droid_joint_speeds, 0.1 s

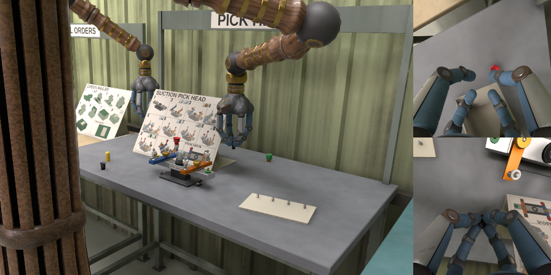R joints 50 78 -113 114 68 -74 12, 578 -195 135, 2 0 -100, 54 84 1, 13, tips 0 -16 177, 16 0 178, 0 16 178, -16 0 178. L joints 52 94 -125 92 93 -55 -121, 686 396 139, 0 0 -100, 93 36 0, 42, tips 0 31 179, 31 0 178, 0 -30 179, -30 0 179. Torso joints 532. Base. Camera -524 -940 507, 76 60 -26, 63 -78 3

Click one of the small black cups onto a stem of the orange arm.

[0.05, -0.03, -0.05, 0.54, -0.17, -0.18, 0.48, 1.00, 0.000, 0.000, 0.000, 0.000, 0.000, 0.000, 0.000, 0.000, 0.000, 0.000, 0.000, 0.000, 0.00, 0.00, 0.00, 0.00, 0.00, 0.00, 0.00, 0.79, 0.000, 0.000, 0.000, 0.000, 0.000, 0.000, 0.000, 0.000, 0.000, 0.000, 0.000, 0.000, 0.000, 0.000, 0.000, 0.00]
